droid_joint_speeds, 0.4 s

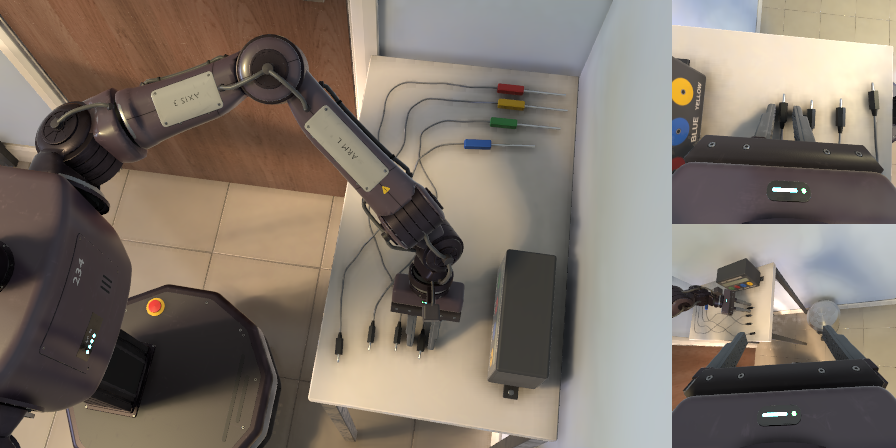R joints 42 97 4 132 -74 26 -35, 416 -263 312, 57 38 -73, 13 -92 -37, 110. L joints 103 29 -126 75 -35 38 60, 600 92 16, 0 -53 -85, -100 0 0, 24. Torso joints 620. Base. Camera 590 -180 1220, -13 35 -93, 98 18 -7

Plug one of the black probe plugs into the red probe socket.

[0.00, 0.00, 0.00, 0.00, 0.00, 0.00, 0.00, 0.00, 0.01, 0.01, 0.01, 0.01, -0.01, -0.01, 0.01, 1.00, 0.000, 0.000, 0.000, 0.000]
